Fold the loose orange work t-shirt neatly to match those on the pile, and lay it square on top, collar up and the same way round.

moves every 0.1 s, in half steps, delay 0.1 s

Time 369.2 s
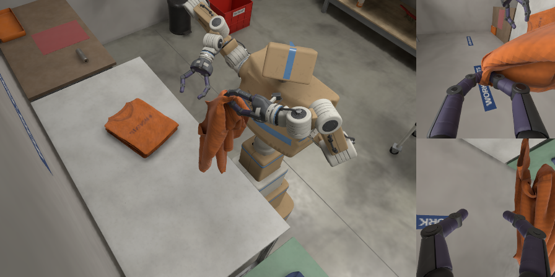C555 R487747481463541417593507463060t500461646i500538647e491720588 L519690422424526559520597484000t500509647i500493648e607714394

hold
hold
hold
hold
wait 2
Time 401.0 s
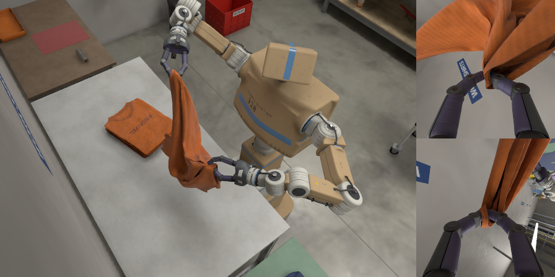C555 R475694455495523403599516499000t500493647i500509648e484717561 L507755402414527544498583444000t500509647i500493648e619757371

R524440489486496479500 L476540538474510518500e481516499
R521450492489496482500 L480532533477508515500
R515464494490498488500 L486522525484506511500
R510478497494500493500 L492512515491504505500
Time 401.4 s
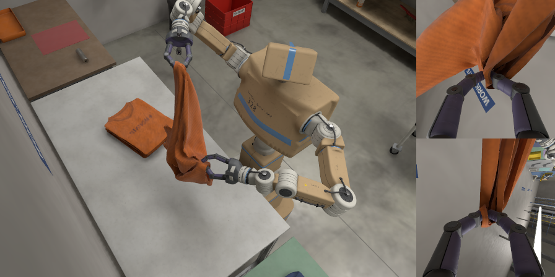C555 R479684452500516401600502500000t500493647i500509648e486714556 L501763408414525545484570431000t500509646i500493648e616759371

L498502507
hold
hold
hold
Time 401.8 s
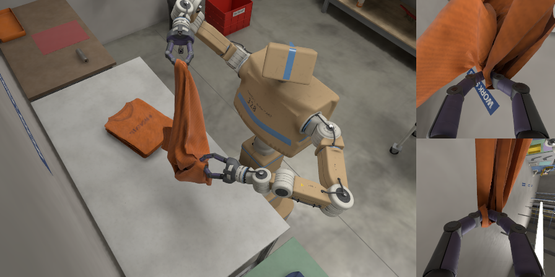C555 R480682451500514401600500500000t500493647i500509648e486714556 L501764409414525545483568429000t500509646i500493648e615760371

hold
hold
L502496499
hold
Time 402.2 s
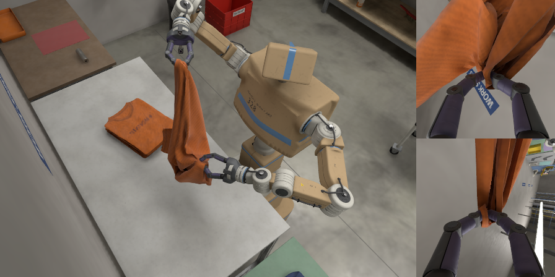C555 R480682451500514401600500500000t500493647i500509648e486714556 L501764409414525545483569429000t500509646i500493648e615760371

hold
hold
hold
hold
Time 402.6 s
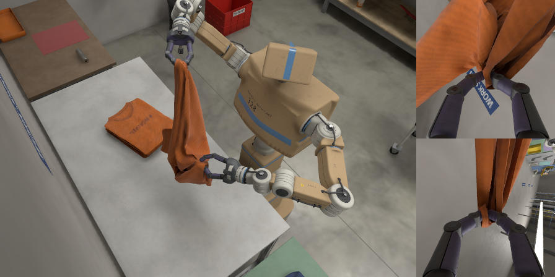C555 R480682451500514401600500500000t500493647i500509648e486714556 L501764409414525545483569429000t500509646i500493648e616759371

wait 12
L501498504t500469479i500544464
Lt500486490i500524483
Lt500513499i500490498
Lt500526500i500472499
